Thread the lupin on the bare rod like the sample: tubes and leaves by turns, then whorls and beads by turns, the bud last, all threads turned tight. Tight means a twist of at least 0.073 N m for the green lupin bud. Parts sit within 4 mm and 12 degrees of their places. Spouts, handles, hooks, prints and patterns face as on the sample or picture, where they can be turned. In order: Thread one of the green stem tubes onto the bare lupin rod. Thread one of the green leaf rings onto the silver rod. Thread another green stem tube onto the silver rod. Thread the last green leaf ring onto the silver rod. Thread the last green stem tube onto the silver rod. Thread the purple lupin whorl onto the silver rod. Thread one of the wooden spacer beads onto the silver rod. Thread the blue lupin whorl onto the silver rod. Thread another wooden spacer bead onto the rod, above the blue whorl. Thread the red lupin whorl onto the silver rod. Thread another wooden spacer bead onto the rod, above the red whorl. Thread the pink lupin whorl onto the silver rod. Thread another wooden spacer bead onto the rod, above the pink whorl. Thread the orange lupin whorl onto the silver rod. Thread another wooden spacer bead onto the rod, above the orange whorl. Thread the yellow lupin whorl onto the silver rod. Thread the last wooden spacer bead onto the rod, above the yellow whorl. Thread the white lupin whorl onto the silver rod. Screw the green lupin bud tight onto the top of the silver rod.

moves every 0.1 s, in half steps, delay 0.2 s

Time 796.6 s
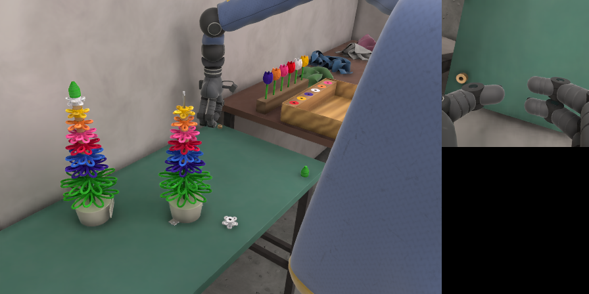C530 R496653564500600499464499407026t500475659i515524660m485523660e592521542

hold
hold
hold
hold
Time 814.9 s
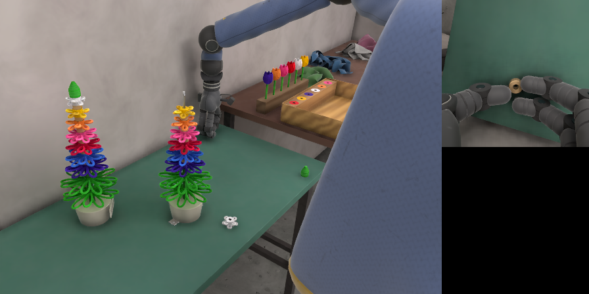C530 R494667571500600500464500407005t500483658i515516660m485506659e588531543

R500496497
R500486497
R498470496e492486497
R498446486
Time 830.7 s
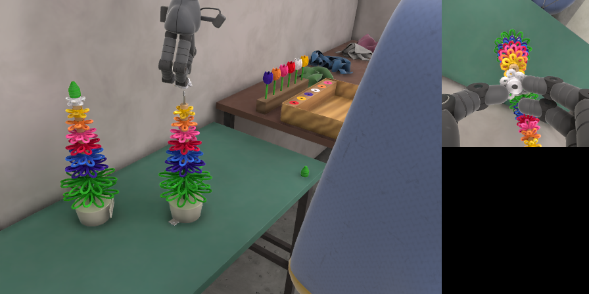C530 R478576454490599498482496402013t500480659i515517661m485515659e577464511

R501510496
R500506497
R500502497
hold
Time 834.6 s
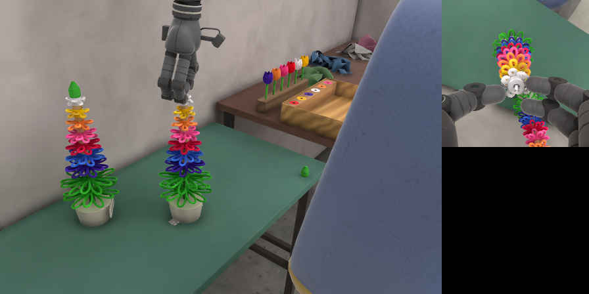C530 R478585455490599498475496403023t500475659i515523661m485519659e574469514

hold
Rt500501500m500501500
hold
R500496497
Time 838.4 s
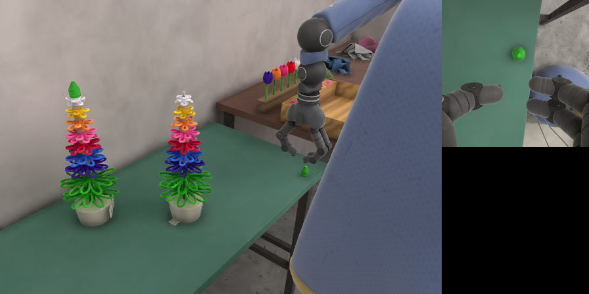C530 R564650499500600499581499441030t500473659i515526661m485526660e650516542

R509510505
hold
hold
hold
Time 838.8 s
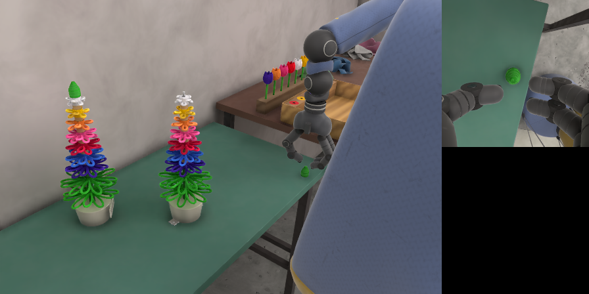C530 R570657503500600499586499448030t500473659i515526661m485526660e658525541

R497514500
R494530501e501538506
R494540501e508558506
R496540499502500501500
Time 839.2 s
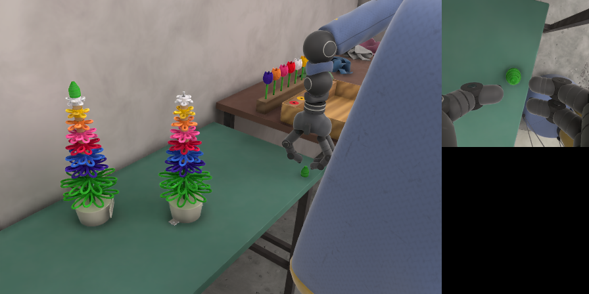C530 R570658503501600500586499448030t500473659i515526661m485526660e657526542

R500532497
R500520497
R500508497
hold
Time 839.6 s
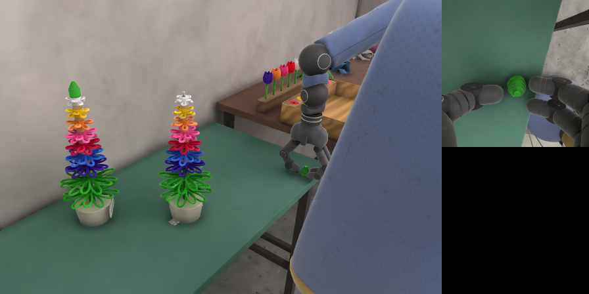C530 R569667504501600500586499448030t500473659i515526661m485526660e656535543

R500498497
hold
Rt500505500i500495500m500496500
Rt500506500m500495500
R501498496i500494500m500495500
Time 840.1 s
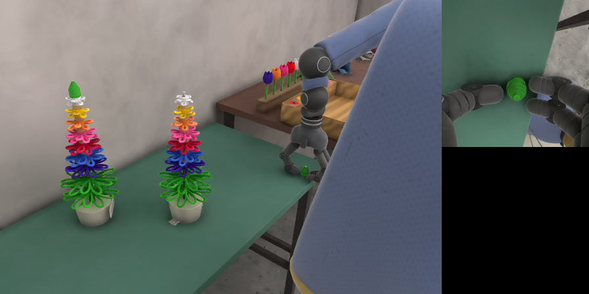C530 R569669504500600500586500448030t500473659i515526661m485526660e656536543

Rt500503500i500494500m500495500
Rt500497500i500498500m500495500
Ri500500499m500495500
Rm500495500
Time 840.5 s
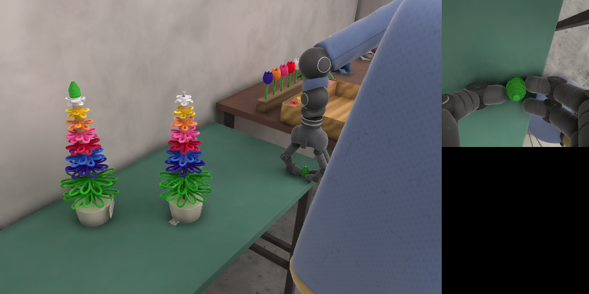C530 R569669504500600500586500448019t500479659i515520661m485520660e656536543

Rm500495500
R500496497m500495500
Rm500495500
Rm500495500
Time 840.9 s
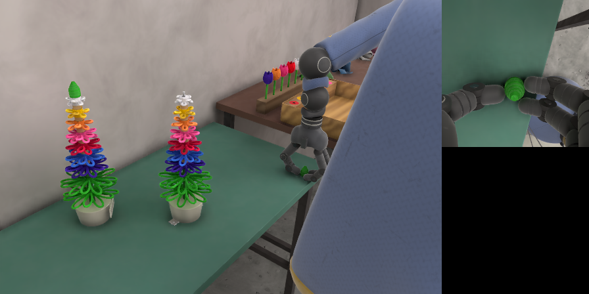C530 R569669504500600500586500448019t500476659i515520660m485514660e656536543

Rt500503499i500499500m500499499
Rt500506498i500497499m500499498
Rt500507500i500495500m500498500
Rt500501500i500499500m500499500
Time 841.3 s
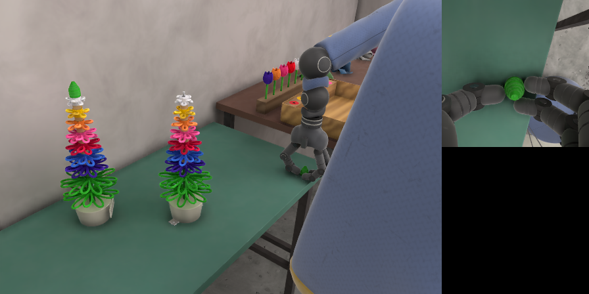C530 R569669504500600500586500448016t500476659i515520660m485509660e656536543

Rt500502499i500497499m500498500
Rt500504497i500496497m500498498
Rt500505497i500495497m500497498
Rt500506498i500494498m500496499
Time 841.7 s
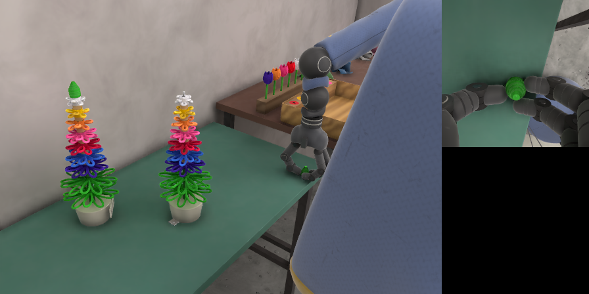C530 R569668504500600500586500448012t500479659i515520660m485508660e656536543

R500496497
R500486497
R498470499500498500500i500493497
R497452498500492500500
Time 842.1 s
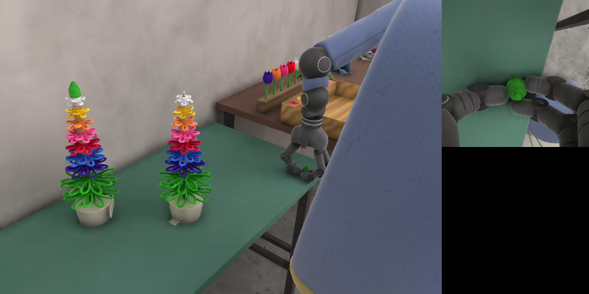C530 R569668504500600500586500448008t500481658i515520660m485504658e656536543

R494438495500484500500e508466493
R488432493500474500500e502460494
R483432492500466500500e499462494
R479436489498462499500e490464497
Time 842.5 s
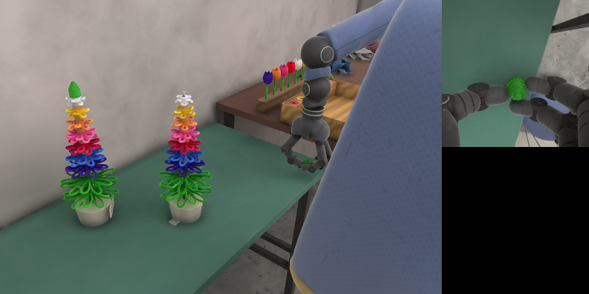C530 R568659503500600500589500454008t500481658i515520661m485503658e658531542

R474438485498462499500e483462499
R471440482500462500500
R466440482500462500500
R465444480498462499500
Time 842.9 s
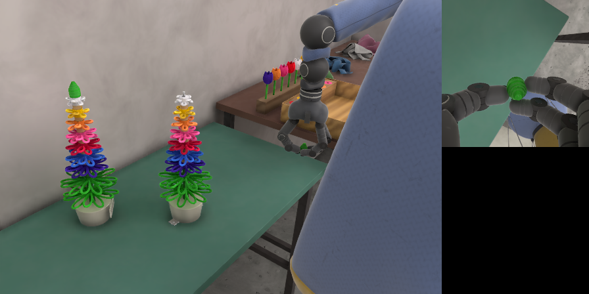C530 R564645501500600500598500480008t500481658i515520661m485503658e655522542

R462444481500462500500
R463446479500462500500e468458496
R461446478500464500500
R460448477498464499500
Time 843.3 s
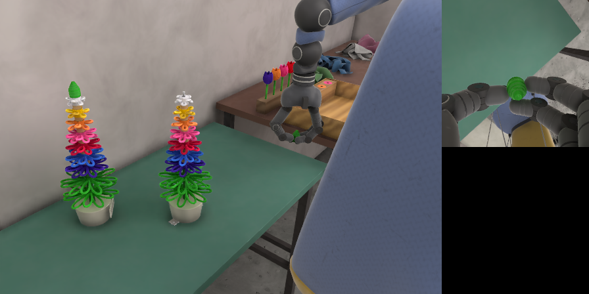C530 R557633497500600500600500509008t500481658i515520661m485503658e647513542

R460448477498462499500e463446489
R459448478499462502500e465430480
R459448478499462502500e467440480
R460450477500462500500
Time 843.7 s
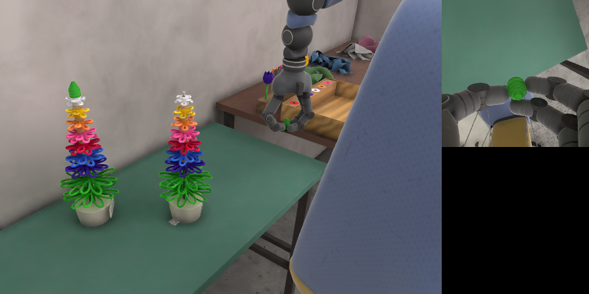C530 R548622493500600500593500537008t500481658i515520661m485503658e637502540

R458452475500464500500
R456452476500464500500
R454452475498462499500i500492496
R454454475497462500500
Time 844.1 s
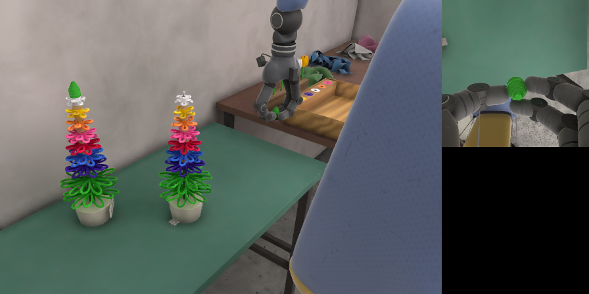C530 R539611488500600501579500562008t500481658i515520661m485503658e628490536

R454454475499462502500e469468484
R452456473500462500500e462466484
R451458472500464500500e462468484
R451460472499464502500
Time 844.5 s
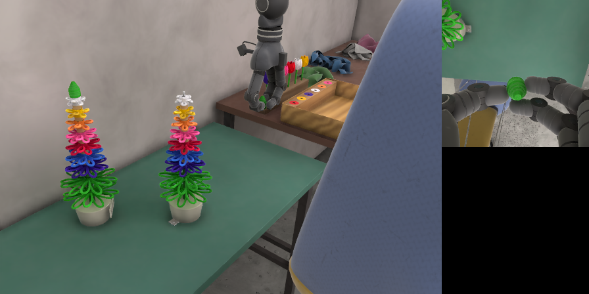C530 R529601483500600500557500582008t500481658i515520660m485503658e619482532

R452460471499462502500
R449462471500462500500
R449464471500462500500
R448466470500462500500e456476479
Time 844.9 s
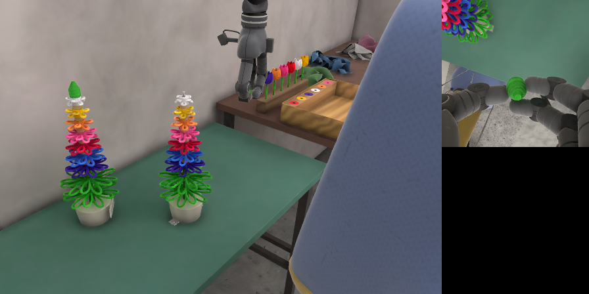C530 R519593477500600500532500595008t500481658i515520660m485503658e609475527

R449468468500462500500e456474476
R447468467499464502500e456478476
R447470467499464502500e457482477
R446472469500462500500e454482475
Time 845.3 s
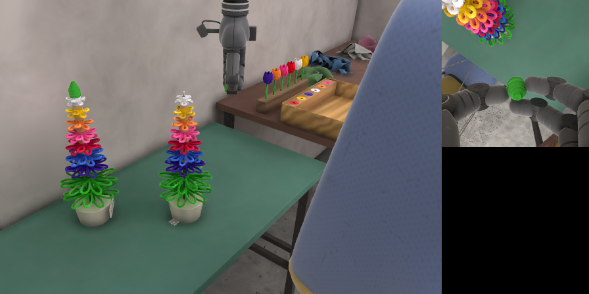C530 R507586471500600500503500600008t500481658i515520660m485503658e598468521

R446474466500462500500e454482472
R446474466499462502500e455484473
R446476466499464502500e455484473
R452478468500466500500
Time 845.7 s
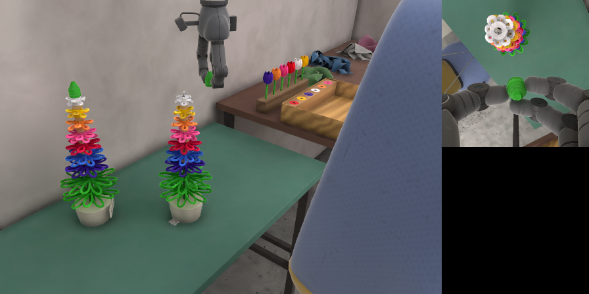C530 R496580464501600500474500597008t500481658i515520660m485503658e587463515

R456482471500470500500
R467486477499480502500
R478490486500490503500
R490494490
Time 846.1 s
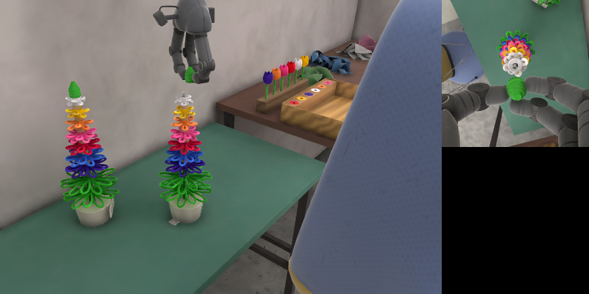C530 R485575457501600500450500587008t500481658i515520660m485503658e577459508

hold
R498498496500500500500
hold
R500500497
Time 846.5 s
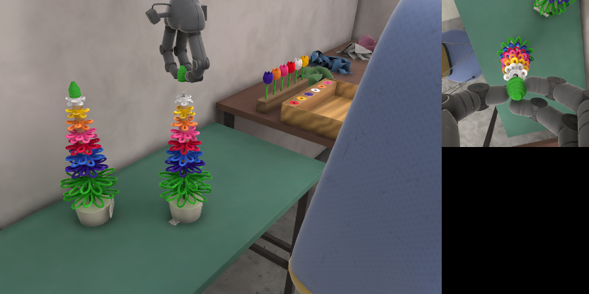C530 R482574455500600500446500584008t500481658i515520660m485503658e575459506

R501508496
R502518494
R502520494
R501518496
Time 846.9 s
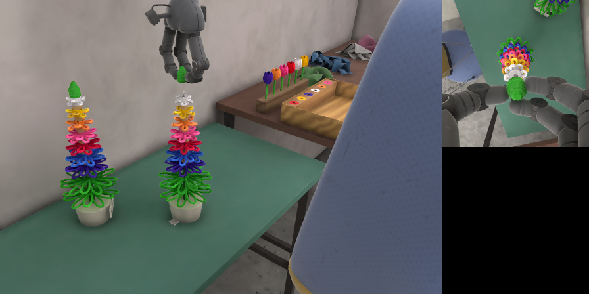C530 R482575455500600500446500584008t500481658i515520660m485503658e574459506

R500514497t500503499i500492496
R500512497
R500510497
R500508497
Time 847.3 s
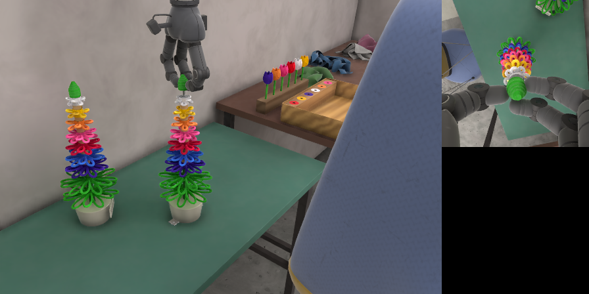C530 R482580455500600500446500584008t500481658i515520660m485503658e573462508

R500504497
hold
hold
R500500497500494500500
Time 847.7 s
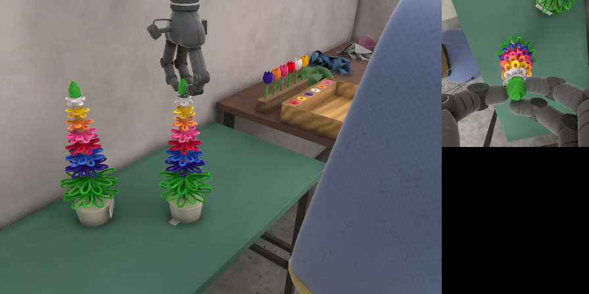C530 R482582455500600500446500584008t500481659i515520660m485503658e572463508

R500504497500492500500
R501502496500514500500
R499500494500544500500
R499498492501570498500e494514508
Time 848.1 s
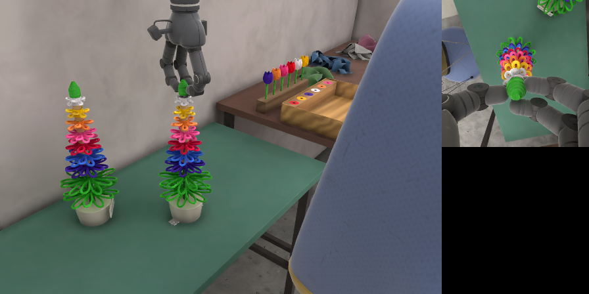C530 R482582455500600500443500582008t500481659i515520660m485503658e572463508

R497498490501586498500
R497498490503592500500
R497498490503594500500e491520511
R495498491500596500500e490520510
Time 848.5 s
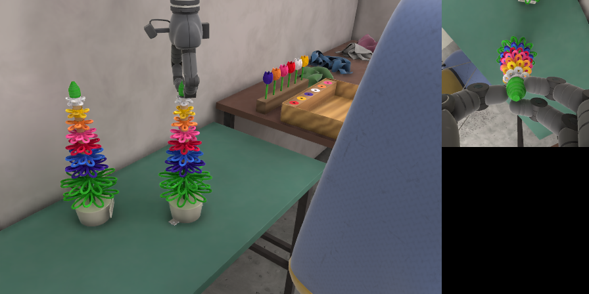C530 R482582454500600500487500599008t500480659i515519659m485503658e571466510

R492498491500596500500e491520511
R493498492501594498500
R492498494501594498500
R489498494503594500500
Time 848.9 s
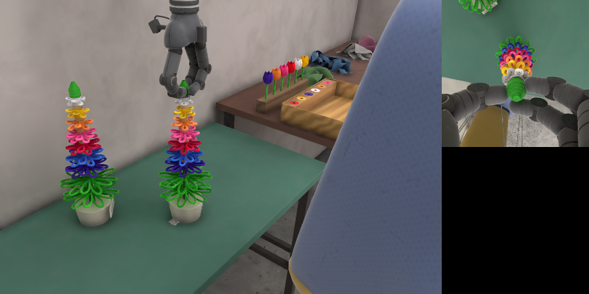C530 R482582453500600500556500583008t500480659i515519659m485503658e569470512

R491498495503596500500e490520507
R490498497501598498500e491520508
R491498498500596500500t500504498i500493498e493520510
R492498501503592500500e493520510
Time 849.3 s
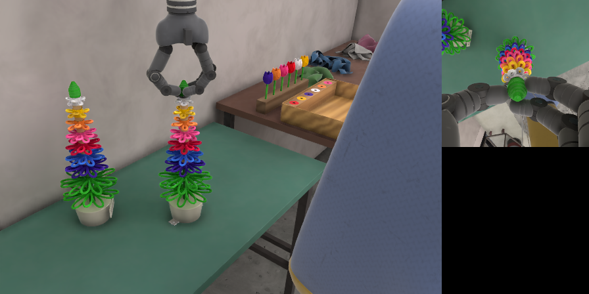C530 R481582452500600500597500526008t500481659i515520660m485503658e567474514

R492498501501592498500e499492494
R493500502500592500500e505482491
R495498504502590501500
R496498505501592498500
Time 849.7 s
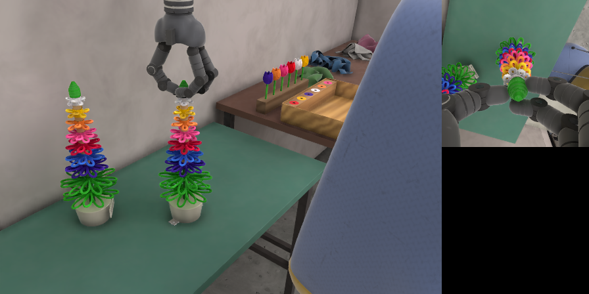C530 R479583453500600500590500456007t500482658i515521660m485503658e566476514

R496500505501596498500e496522512
R498500503502596501500e505492496
R499498504502594501500e510482493
R500498503501592498500
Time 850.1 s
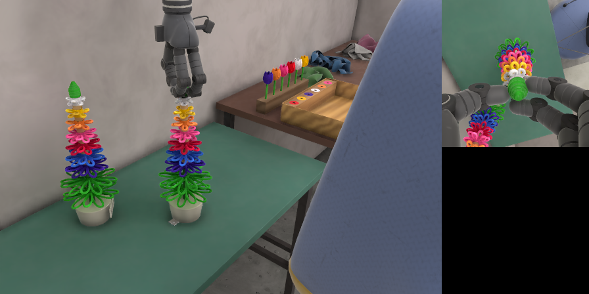C530 R479583454500600500540500408007t500482658i515521660m485503658e565477515

R502500504501592498500i500491497e501516511
R502500504500594500500
R503498502502592501500e509496502
R503498502501588498500e510478490
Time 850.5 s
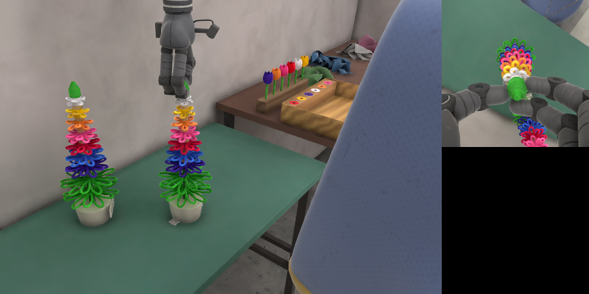C530 R479583455500600500471500404007t500482658i515520660m485503658e566476515

R504498501501588498500
R506498499501590498500e504514511
R506500499503592500500
R505500496503590500500e501514511
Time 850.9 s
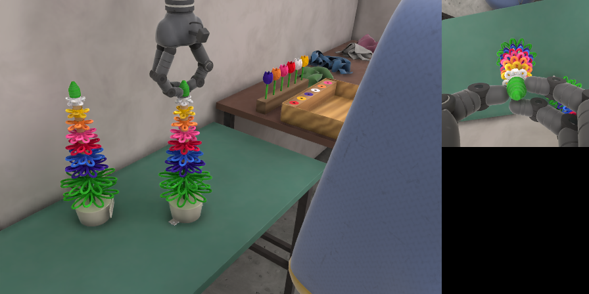C530 R480582456500600500417500445008t500481659i515520660m485503658e568475515

R505498496500588500500e510486497
R505500496500578500500e513462483
R504498495501564498500e511462479
R504498495500542500500
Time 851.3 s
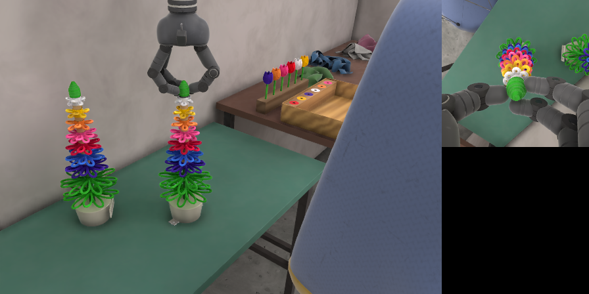C530 R481583456500600500400500510008t500481659i515519660m485503658e569476516

R501498496500518500500
hold
hold
R501496496500504500500t500503499i500495498e503496500
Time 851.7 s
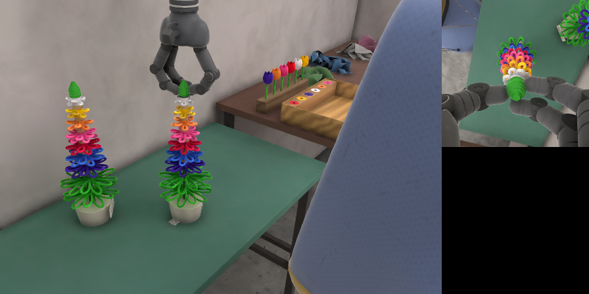C530 R482583456500600500409500542008t500481659i515519660m485503658e570471514

R501494496500510500500t500501500i500498500
R500494497t500499500i500501500m500501500
R500496497500500500500t500498499i500502499m500503500
R500496497500480500500t500497499i500503499m500504500
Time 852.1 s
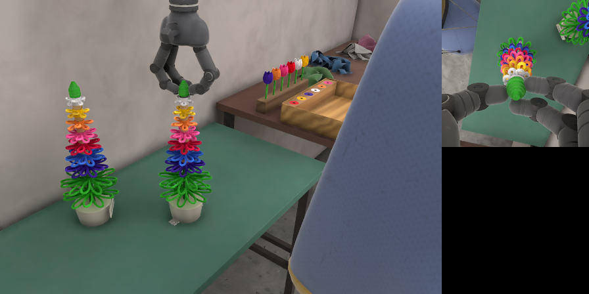C530 R482582456500600500411500545009t500480660i515520661m485503658e570470513

R497496498500456500500t500496499i500504499m500506500
R496498499500432500500t500492500i500509500m500519501e500488490
R494498498500414500500t500495500i500507500m500518502
R494496498500408500500i500502500m500514502e501482488
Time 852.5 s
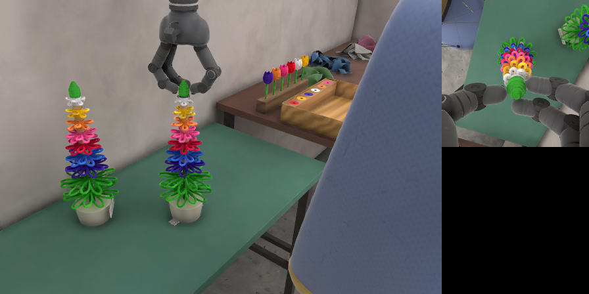C530 R481582456500600500405500531016t500477659i515523660m485507658e570470513

R494498498499408502500i500498500
R495498496499406502500i500497500e501482486
R495498496500404500500t500501500
R495496494500402500500m500501500e499478482
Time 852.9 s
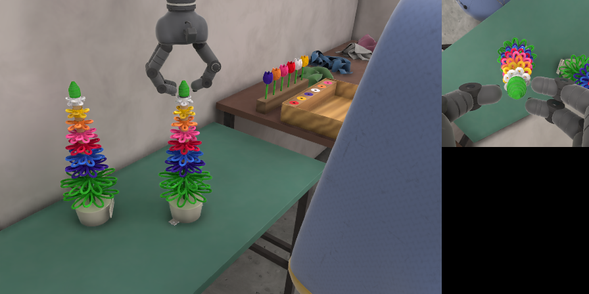C530 R480582456500600500406500465032t500472659i515528660m485525660e570466510

R496498492499402502500e501480483
R498498493499402502500e502478481
R499498494500402500500
R499498492500402500500
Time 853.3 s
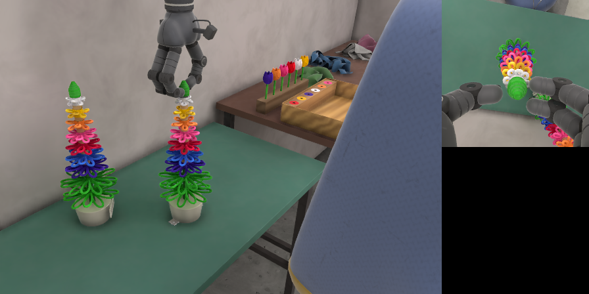C530 R479582455500600500455500411031t500473659i515526660m485526660e571460505

R500498493500402500500e502480481
R500498493499402502500
R502496494499404502500e505478481
R504498495500404500500
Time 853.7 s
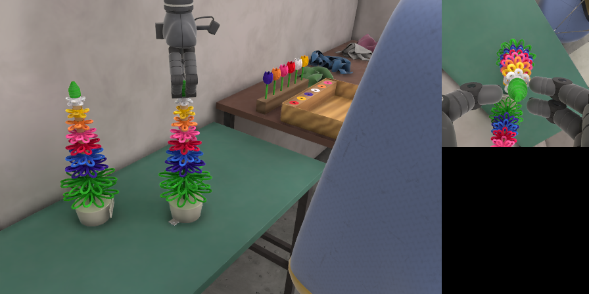C530 R479582454500600500528500404031t500473659i515526660m485526660e571455501

R502498494500402500500e503478477
R501498496500402500500
R502496497500402500500e504480478
R501496498499402502500
